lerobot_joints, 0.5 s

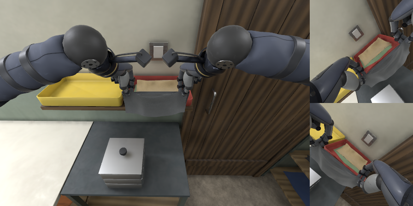R joints 110 42 -87 119 71 -82 72, 512 -97 455, 10 4 -99, 99 13 10, 1, tips 16 41 123, 23 58 125, 6 57 124, -10 43 56, -22 42 51. L joints 96 38 -70 118 65 -93 67, 513 89 455, 10 -3 -99, -98 14 -10, 0, tips 16 -42 122, 23 -57 125, 6 -56 124, -10 -43 56, -22 -42 51. Torso joints 801. Base. Head 0 40. Camera 135 0 722, 77 0 -64, 0 -100 0
{"right_j1.pos": 110.2, "right_j2.pos": 41.8, "right_j3.pos": -86.6, "right_j4.pos": 118.5, "right_j5.pos": 71.4, "right_j6.pos": -81.6, "right_j7.pos": 71.6, "right_grip.pos": 1, "right_thumb_x.pos": 15.9, "right_thumb_y.pos": 41.5, "right_thumb_z.pos": 122.6, "right_index_x.pos": 23.2, "right_index_y.pos": 57.8, "right_index_z.pos": 124.5, "right_middle_x.pos": 6.1, "right_middle_y.pos": 57.0, "right_middle_z.pos": 124.3, "right_ring_x.pos": -10.0, "right_ring_y.pos": 42.7, "right_ring_z.pos": 55.6, "right_little_x.pos": -21.9, "right_little_y.pos": 42.1, "right_little_z.pos": 50.7, "left_j1.pos": 96.0, "left_j2.pos": 38.0, "left_j3.pos": -70.2, "left_j4.pos": 117.8, "left_j5.pos": 64.9, "left_j6.pos": -92.9, "left_j7.pos": 67.4, "left_grip.pos": 0, "left_thumb_x.pos": 16.0, "left_thumb_y.pos": -41.6, "left_thumb_z.pos": 122.3, "left_index_x.pos": 23.4, "left_index_y.pos": -57.4, "left_index_z.pos": 124.7, "left_middle_x.pos": 6.4, "left_middle_y.pos": -56.0, "left_middle_z.pos": 123.6, "left_ring_x.pos": -10.1, "left_ring_y.pos": -42.6, "left_ring_z.pos": 55.8, "left_little_x.pos": -21.9, "left_little_y.pos": -41.5, "left_little_z.pos": 50.9, "t1.pos": 800.5, "forward.pos": 0.0, "left.pos": 0.0, "turn_left.pos": 0.0, "pan.pos": 0.0, "tilt.pos": 39.9}

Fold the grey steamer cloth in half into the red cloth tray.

{"right_j1.pos": 110.0, "right_j2.pos": 39.9, "right_j3.pos": -85.9, "right_j4.pos": 109.2, "right_j5.pos": 70.9, "right_j6.pos": -79.6, "right_j7.pos": 64.6, "right_grip.pos": 0, "right_thumb_x.pos": 16.0, "right_thumb_y.pos": 49.9, "right_thumb_z.pos": 119.4, "right_index_x.pos": 22.7, "right_index_y.pos": 53.8, "right_index_z.pos": 122.8, "right_middle_x.pos": 5.8, "right_middle_y.pos": 52.2, "right_middle_z.pos": 122.1, "right_ring_x.pos": -10.1, "right_ring_y.pos": 42.9, "right_ring_z.pos": 55.4, "right_little_x.pos": -21.6, "right_little_y.pos": 42.1, "right_little_z.pos": 50.6, "left_j1.pos": 97.2, "left_j2.pos": 34.3, "left_j3.pos": -70.1, "left_j4.pos": 107.6, "left_j5.pos": 63.4, "left_j6.pos": -90.3, "left_j7.pos": 60.7, "left_grip.pos": 0, "left_thumb_x.pos": 16.9, "left_thumb_y.pos": -49.5, "left_thumb_z.pos": 119.2, "left_index_x.pos": 22.3, "left_index_y.pos": -51.3, "left_index_z.pos": 122.6, "left_middle_x.pos": 5.9, "left_middle_y.pos": -53.2, "left_middle_z.pos": 122.5, "left_ring_x.pos": -9.8, "left_ring_y.pos": -42.4, "left_ring_z.pos": 55.8, "left_little_x.pos": -21.4, "left_little_y.pos": -40.9, "left_little_z.pos": 51.5, "t1.pos": 800.5, "forward.pos": 0.2, "left.pos": 0.0, "turn_left.pos": 0.0, "pan.pos": 0.1, "tilt.pos": 39.9}
